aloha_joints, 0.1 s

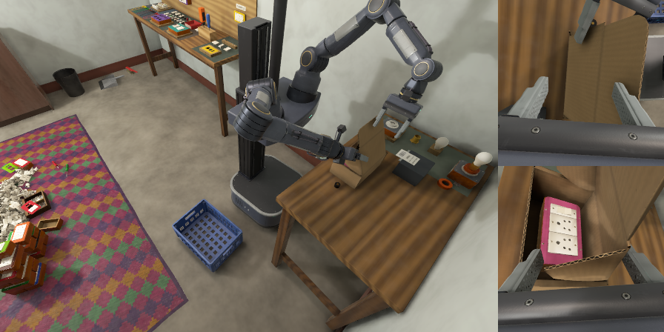R joints 48 56 49 118 -26 3 82, 477 -78 134, 40 73 -56, 87 -10 49, 94. L joints -16 42 6 76 -4 64 106, 526 4 265, -4 -34 -94, -99 11 0, 78. Torso joints 569. Base. Camera 603 -866 856, -44 48 -76, 74 68 0
[-0.273, 0.732, 0.110, 1.331, -0.067, 1.117, 1.851, 0.71, 0.842, 0.969, 0.848, 2.067, -0.449, 0.058, 1.440, 0.86, 0.569, 0.000, 0.000, 0.000]

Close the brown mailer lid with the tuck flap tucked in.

[-0.274, 0.725, 0.110, 1.348, -0.067, 1.106, 1.853, 0.71, 0.848, 0.971, 0.856, 2.064, -0.445, 0.070, 1.442, 0.67, 0.569, 0.000, 0.000, 0.000]
